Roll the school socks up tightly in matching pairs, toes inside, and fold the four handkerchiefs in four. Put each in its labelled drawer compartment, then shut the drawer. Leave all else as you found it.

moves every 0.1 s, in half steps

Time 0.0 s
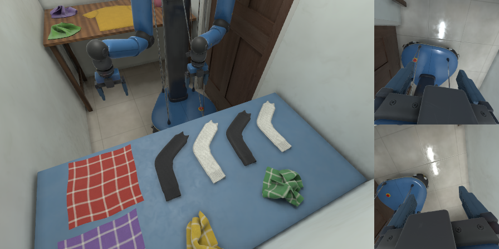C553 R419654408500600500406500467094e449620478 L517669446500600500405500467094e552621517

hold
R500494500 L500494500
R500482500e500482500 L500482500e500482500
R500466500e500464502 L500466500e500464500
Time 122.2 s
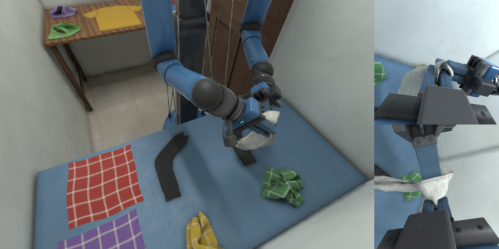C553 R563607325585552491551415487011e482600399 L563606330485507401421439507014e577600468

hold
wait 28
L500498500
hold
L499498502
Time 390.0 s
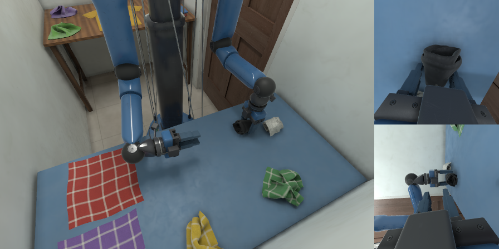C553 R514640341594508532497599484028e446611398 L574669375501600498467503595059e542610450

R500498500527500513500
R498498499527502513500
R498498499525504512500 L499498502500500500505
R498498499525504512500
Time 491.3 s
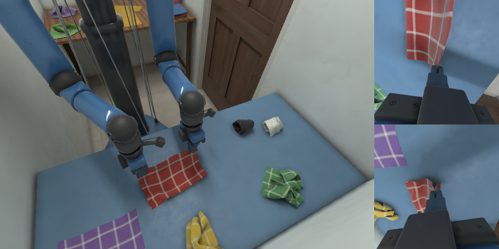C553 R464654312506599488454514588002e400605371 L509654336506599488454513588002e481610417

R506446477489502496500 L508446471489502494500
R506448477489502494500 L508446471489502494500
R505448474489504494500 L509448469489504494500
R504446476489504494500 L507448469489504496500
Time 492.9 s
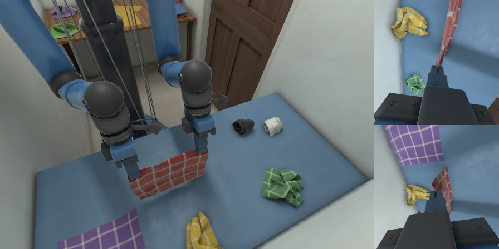C553 R467622298513594469463534586002e406601365 L514622317513594469463534586002e486607402

hold
hold
hold
hold
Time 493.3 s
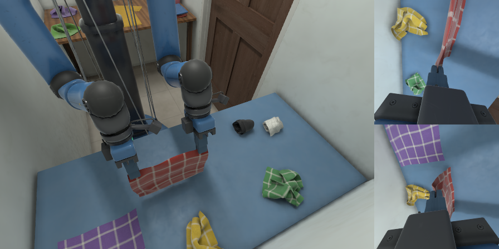C553 R467622298513594469463534586002e406601365 L514622317513594469463534586002e486607402

hold
hold
hold
hold
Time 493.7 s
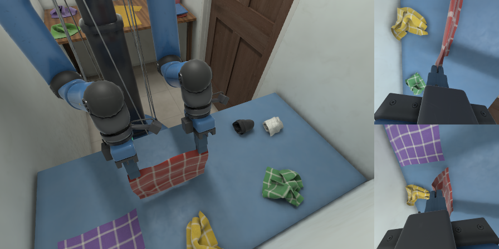C553 R467622298513594469463534586002e406601365 L514622317513594469463534586002e486607402

hold
hold
hold
hold
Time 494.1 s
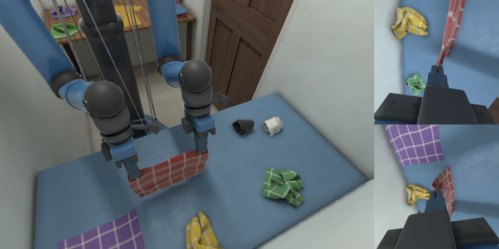C553 R467622298513594469463534586002e406601365 L514622317513594469463534586002e486607402

hold
hold
hold
hold
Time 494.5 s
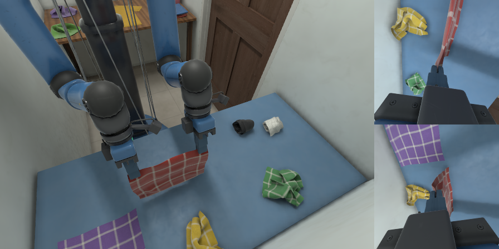C553 R467622298513594469463534586002e406601365 L514622317513594469463534586002e486607402

hold
hold
hold
hold
R497504508498500499500 L495504509
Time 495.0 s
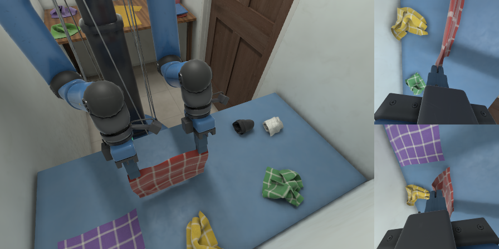C553 R467622298513594469463534586002e406601365 L514622317513594469463534586002e486607402

R492510516 L492510516499500497500
R487518525496500499500 L489516526
R485524531 L485520531496500499500
R485528535 L483526536496500499500
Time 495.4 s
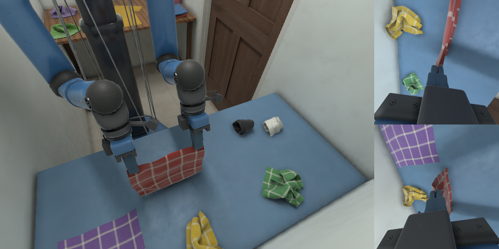C553 R464627303514593467463536586002e402604370 L511627324514593467463536586002e483609409

R485532537498500499500 L483532536
R483536536 L483536536498500499500
R483536534499500497500 L483538536
R485538535497500497500 L485538537498500499500
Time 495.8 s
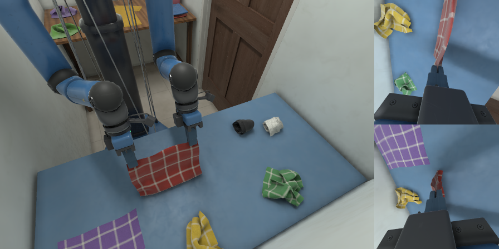C553 R461635312515593466463537585002e394608378 L507635332515593466463537585002e480610422

R485538537 L485538535
R485538537498500499500 L485538535498500499500
R483540534 L485540535496500499500
R486540533498500499500 L483540534
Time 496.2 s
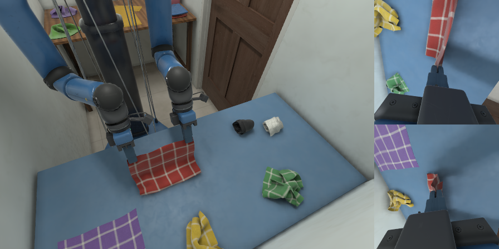C553 R458643319515592464464539585002e387610385 L505643339515592465463539585002e476611434

R485538535 L483538534
R483538536 L485538535
R483538534 L485538537
R485540535 L483538536
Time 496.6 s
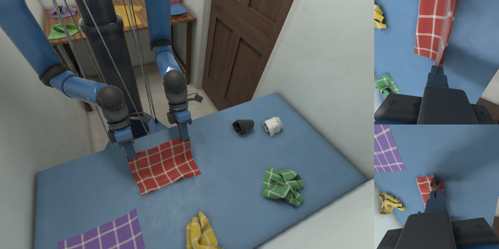C553 R454651326515592464464539585002e379611390 L501651347515592464463539585002e474609444

R485540535 L483540536
R483538534 L485538535
R483538536 L485536535
R485538537 L485538537
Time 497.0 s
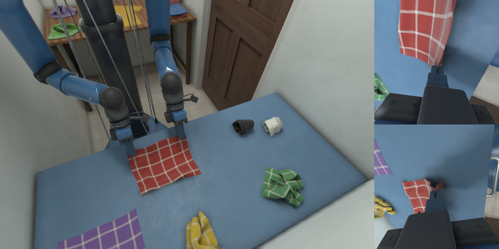C553 R450661335515592464464539585002e372611395 L497661356515592464463539585002e472607454

R485536537 L485538537
R483534534502500501500 L483532534502500501500
R487530531 L485528531
R489522524502500501500 L489522524
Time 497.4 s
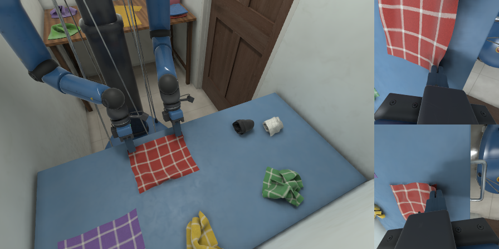C553 R447669343515592464464538585002e367610397 L494668363515593465463538585002e472604461

R492514516 L494516517
R495508509 L497508509
hold
hold
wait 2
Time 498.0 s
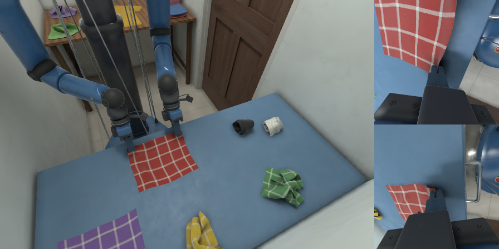C553 R447670344515593465464538585002e365610397 L493670365515593465463538585002e472603463

R502500501
hold
hold
hold
R500498500500500500512 L500500500502500501512
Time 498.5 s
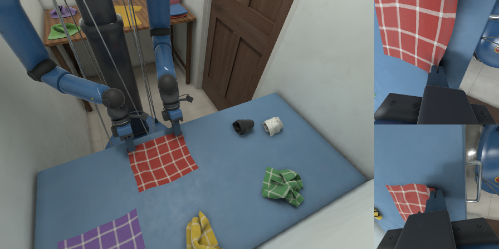C553 R447670344515593465464538585002e365610397 L493670365515593465463538585002e472603463

hold
hold
hold
hold
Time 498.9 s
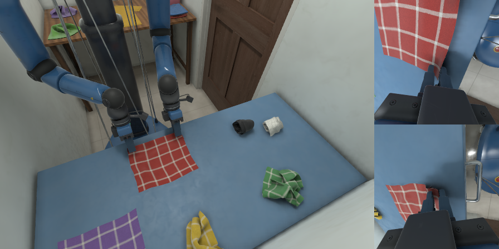C553 R447670344515593465464538585014e365610397 L493670365515593466463537585014e472604463

hold
hold
R499494502 L499492504
R497484508500500500509 L497482508500500500509
R496474511 L495476509
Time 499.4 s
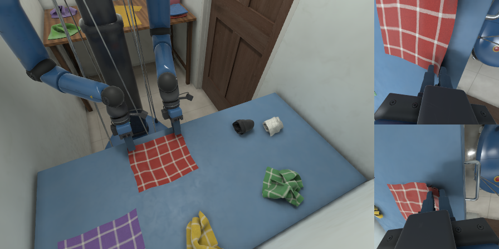C553 R446668346515593465464538585014e365610397 L493667366515593466463537585014e472603464

R497470509500500500516 L495472509500500500516
R499480502508500503500 L498478499506500502500
R503494491517500506512 L504494489515500505506
R512502472520500509500 L510502472520500509500
